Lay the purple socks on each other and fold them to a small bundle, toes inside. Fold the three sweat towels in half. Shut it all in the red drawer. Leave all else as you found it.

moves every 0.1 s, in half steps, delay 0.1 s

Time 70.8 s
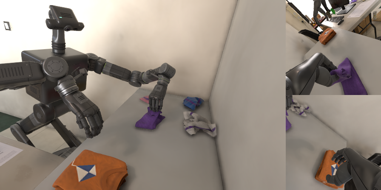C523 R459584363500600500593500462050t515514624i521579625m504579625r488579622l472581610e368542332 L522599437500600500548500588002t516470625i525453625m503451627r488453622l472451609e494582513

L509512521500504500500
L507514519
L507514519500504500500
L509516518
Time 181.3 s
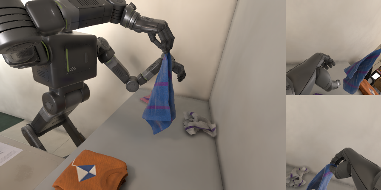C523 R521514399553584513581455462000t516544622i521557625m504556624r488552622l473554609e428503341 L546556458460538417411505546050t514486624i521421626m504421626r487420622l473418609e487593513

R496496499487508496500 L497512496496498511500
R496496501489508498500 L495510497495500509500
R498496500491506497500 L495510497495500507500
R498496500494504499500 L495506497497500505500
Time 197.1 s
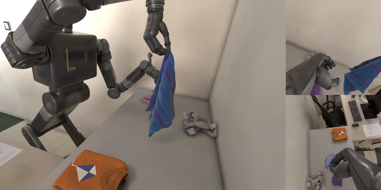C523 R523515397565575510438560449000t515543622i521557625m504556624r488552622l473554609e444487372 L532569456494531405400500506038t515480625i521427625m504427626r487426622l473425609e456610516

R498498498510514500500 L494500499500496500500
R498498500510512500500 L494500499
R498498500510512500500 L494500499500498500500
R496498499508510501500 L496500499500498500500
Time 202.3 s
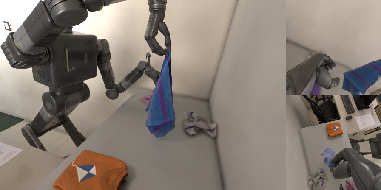C523 R524515397566575509432564464000t515543622i521557625m504556624r488552622l473554609e445488372 L531569456497531405400500503037t515479625i521427625m504427626r487427622l473425609e454611515

hold
hold
hold
hold
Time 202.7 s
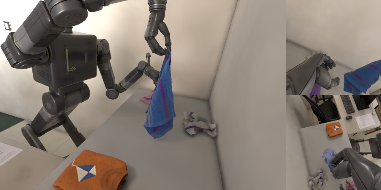C523 R524515397566575509432564464000t515543622i521557625m504556624r488552622l473554609e444488372 L531569456497531405400500503037t515479625i521427625m504427626r487427622l473425609e454611515

hold
hold
hold
hold
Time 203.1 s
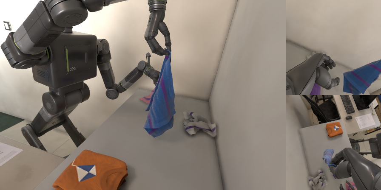C523 R524515397566575509432564464000t515543622i521557625m504556624r488552622l473554609e445488372 L531569456497531405400500503037t515479625i521427625m504427626r487427622l473425609e454611515

hold
hold
hold
hold
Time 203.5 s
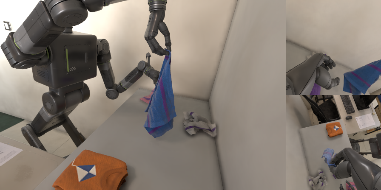C523 R524515397566575509432564464000t515543622i521557625m504556624r488552622l473554609e445488372 L531569456497531405400500503037t515479625i521427625m504427626r487427622l473425609e454611515

hold
hold
hold
hold
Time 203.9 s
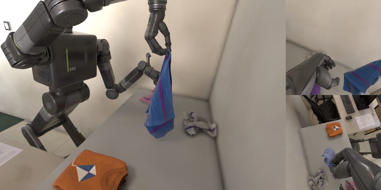C523 R524515397566575509432564464000t515543622i521557625m504556624r488552622l473554609e445488372 L531569456497531405400500503037t515479625i521427625m504427626r487427622l473425609e454611515

hold
hold
hold
hold
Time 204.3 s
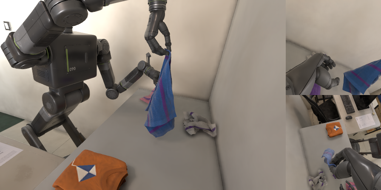C523 R524515397566575509432564464000t515543622i521557625m504556624r488552622l473554609e445488372 L531569456497531405400500503037t515479625i521427625m504427626r487427622l473425609e454611515

hold
hold
hold
hold
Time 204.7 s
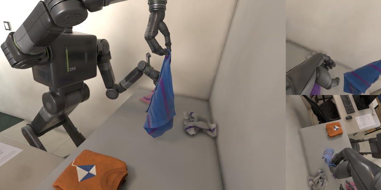C523 R524515397566575509432564464000t515543622i521557625m504556624r488552622l473554609e445488372 L531569456497531405400500503037t515479625i521427625m504427626r487427622l473425609e454611515

hold
hold
hold
hold
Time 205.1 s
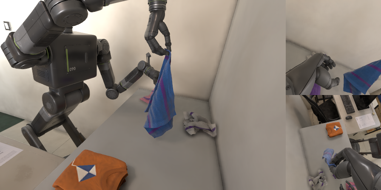C523 R524515397566575509432564464000t515543622i521557625m504556624r488552622l473554609e445488372 L531569456497531405400500503037t515479625i521427625m504427626r487427622l473425609e454611515

hold
hold
hold
hold
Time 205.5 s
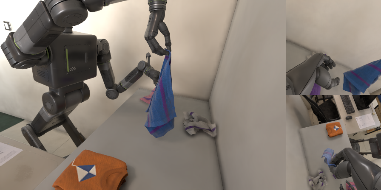C523 R524515397566575509432564464000t515543622i521557625m504556624r488552622l473554609e445488372 L531569456497531405400500503037t515479625i521427625m504427626r487427622l473425609e454611515

hold
hold
hold
hold
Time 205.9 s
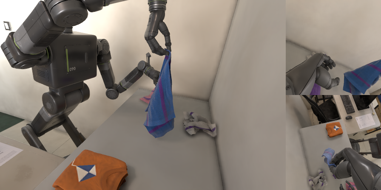C523 R524515397566575509432564464000t515543622i521557625m504556624r488552622l473554609e444488372 L531569456497531405400500503037t515479625i521427625m504427626r487427622l473425609e454611515

hold
hold
hold
hold
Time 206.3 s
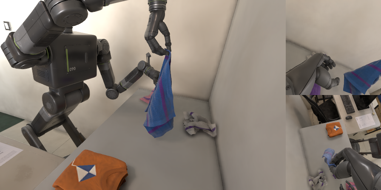C523 R524515397566575509432564464000t515543622i521557625m504556624r488552622l473554609e445488372 L531569456497531405400500503037t515479625i521427625m504427626r487427622l473425609e454611515

hold
hold
hold
hold
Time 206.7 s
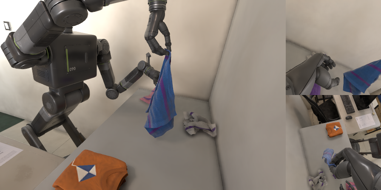C523 R524515397566575509432564464000t515543622i521557625m504556624r488552622l473554609e445488372 L531569456497531405400500503037t515479625i521427625m504427626r487427622l473425609e454611515

hold
hold
hold
hold
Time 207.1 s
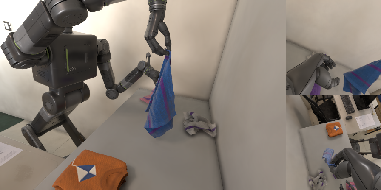C523 R524515397566575509432564464000t515543622i521557625m504556624r488552622l473554609e445488372 L531569456497531405400500503037t515479625i521427625m504427626r487427622l473425609e454611515

hold
hold
hold
hold
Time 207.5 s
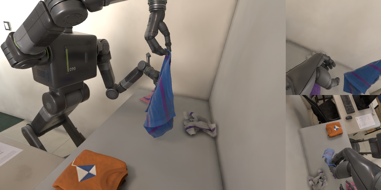C523 R524515397566575509432564464000t515543622i521557625m504556624r488552622l473554609e445488372 L531569456497531405400500503037t515479625i521427625m504427626r487427622l473425609e454611515

hold
hold
hold
hold
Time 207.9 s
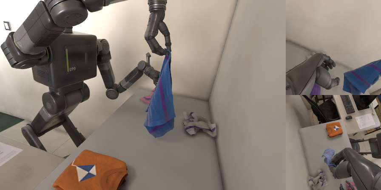C523 R524515397566575509432564464000t515543622i521557625m504556624r488552622l473554609e445488372 L531569456497531405400500503037t515479625i521427625m504427626r487427622l473425609e454611515

hold
hold
hold
hold
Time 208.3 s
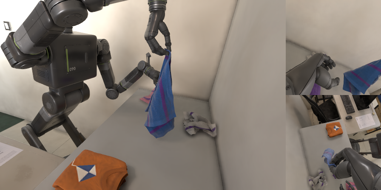C523 R524515397566575509432564464000t515543622i521557625m504556624r488552622l473554609e445488372 L531569456497531405400500503037t515479625i521427625m504427626r487427622l473425609e454611515

hold
hold
hold
hold
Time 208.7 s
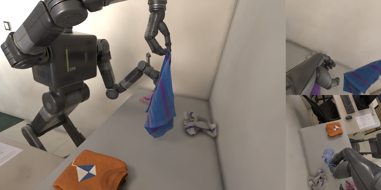C523 R524515397566575509432564464000t515543622i521557625m504556624r488552622l473554609e444488372 L531569456497531405400500503037t515479625i521427625m504427626r487427622l473425609e454611515

hold
hold
hold
hold
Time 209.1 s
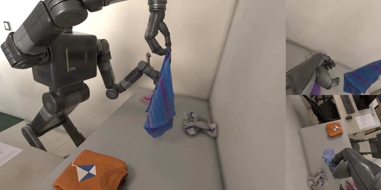C523 R524515397566575509432564464000t515543622i521557625m504556624r488552622l473554609e444488372 L531569456497531405400500503037t515479625i521427625m504427626r487427622l473425609e454611515

R496496499498498498500 L499498494
R494496499496496499500 L502500488
R491496497494492499500 L503502483498500498500e499500496
R491496497494492499500 L503502479496500499500e498500502
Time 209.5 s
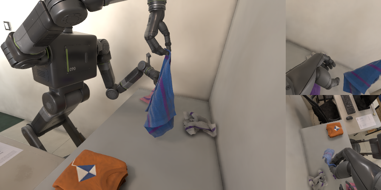C523 R523515397566574509433564462000t515543622i521557625m504556624r488552622l473554609e444487371 L532569454497531405400500503037t515479625i521427625m504427626r487427622l473425609e454611514

R491496497492490499500 L504504477496500501500e499500506
R492496499490490500500 L506504475496500501500e503500504
R492496499490488500500 L506504475496500501500e501500494
R492496499490488500500 L506504473496500499500e500502488
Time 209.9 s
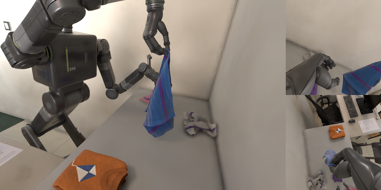C523 R522515397566575509437562453000t515543622i521557625m504556624r488552622l473554609e443487371 L533571450497528404400500503037t515479625i521427625m504427626r487427622l473425609e454611515

R489496498490488500500e490488500 L507502470494500499500e504500497
R489498498490488500500e486484500 L507504470e508498509
R489496498490488500500e486480500 L508504472496498501500e507498503
R490496500488486500500e486484500 L507506470494498501500
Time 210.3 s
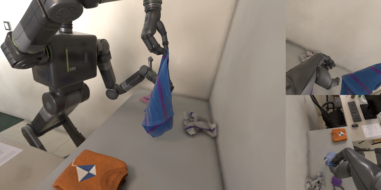C523 R521514397565575509441558444000t515544622i521557625m504556624r488552622l473554609e441484371 L535572444497525403400500503037t515479625i521427625m504427626r487427622l473425609e455610515

R490494500488486500500e488486500 L507504468494500501500e502500488
R489496498490488500500 L507504470496500499500e507500495
R491496497492488499500 L508504472496500499500e508498501
R492496499492488499500 L506504475e506498499
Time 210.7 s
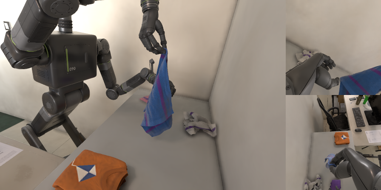C523 R519514397564576509447553434000t516544622i521557625m504556624r488552622l473554609e439482370 L537573438497521402400500503037t515479625i521427625m504427626r487427622l473425609e456610513

R492494499492490499500 L504502477496500501500e505498495
R492496499492492499500 L505502479496500501500
R492498499492492499500 L503502483496500501500
R494498499494494499500 L504500485
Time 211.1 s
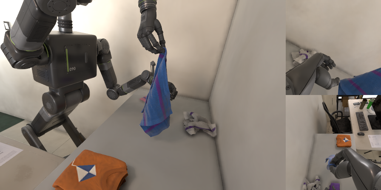C523 R518514397564576509451550428000t516544622i521557625m504556624r488552622l473554609e438481370 L538574434497519402400500503037t515479625i521427625m504427626r487427622l473425609e457610511

R496498499496496499500 L500500490
hold
hold
hold
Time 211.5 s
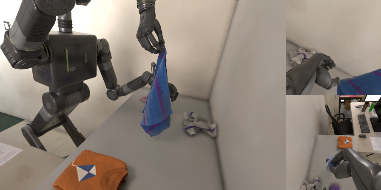C523 R518514397564576509454548425000t516544622i521557625m504556624r488552622l473554609e437481370 L539574432497518402400500503037t515479625i521427625m504427626r487427622l473425609e457610510

hold
hold
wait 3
R496496499500498500500
R496496499500494500500 L499498496m500501500l500501500e504498512
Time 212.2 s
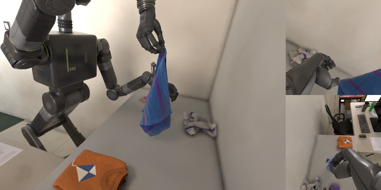C523 R518514397564576509454548425000t516544622i521557625m504556624r488552622l473554609e437481370 L539574433497518402400500503037t515479625i521427625m504427626r487427622l473425609e457610510

R496498499500490500500 L499496496498500498500e504498510
R498498498500490500500 L499496494e503500504
R498498498500490500500
R498498498500488500500 L499498492500498500500i500501500
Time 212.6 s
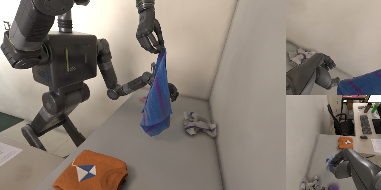C523 R518514397563577513458548423000t516544622i521557625m504556624r488552622l473554609e436481368 L539574432497517402400501503036t515479625i521427625m504428626r487427622l473425609e458610511

R498498498500488500500 L499496492
R498498498500486500500 L499496492
R497498496502486500500 L499496494e505498503
R497498496502486500500 L499498494498500500500t500499500r500501500e506496509
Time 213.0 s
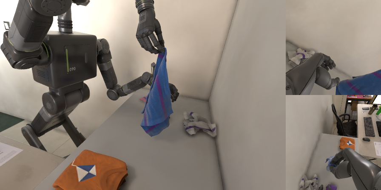C523 R518514397562577518465548419000t516544622i521557625m504556624r488552622l473554609e435482366 L539574430498517401400500502036t515479625i521428625m504428626r487427622l473425609e458610510

R498496498500484500500 L499498492e505498505
R498496498500484500500m500496499 L499496492
R498498498500484498500 L499496492500498500500
R498498498500482498500 L499496492m500501500l500501500
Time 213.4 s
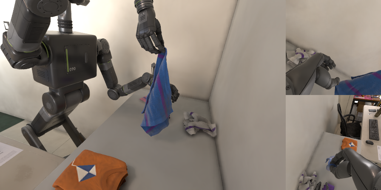C523 R518514397559577525474548416000t516544622i521557625m504556624r488552622l473554609e434483363 L540574429498516401400500502035t515478625i521428625m504428626r487428622l473425609e459610510

R498498498500482500500m501496498l500499500 L498496490e502498500
R498496498500484500500i499488495 L501496492498500500500e507496507
R498498498500484500500 L501498494e505498503
R498498498500482500500t502516493 L501498492t500499500i500501500e501500496
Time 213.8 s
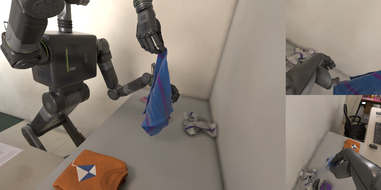C523 R518514397556576532484548414000t516544622i521557625m504555624r488552622l472553609e433484360 L540574427499515401400500501035t515478625i521428625m504429626r487428622l473426609e460609510

R498498498500482500500 L499496492500498498500e501500492
R498496498500484500500 L499496492e501502494
R498498498500484500500 L499496492e504500499
R498498500500486500500 L499496492498500500500r500501500l500501500e507498503
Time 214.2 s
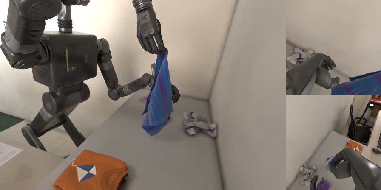C523 R518514397552577538494548412000t516544622i521557625m504555624r488552622l472553609e433485358 L540573426500515401400501501033t515478625i521429625m504429626r487428622l473426609e460609509

R498498500500486500500 L499496494e505498503
R498498498500486500500 L499498494e502500498
R498496498500486498500 L499496494500498500500e499500494
R498498498500488498500 L499498494
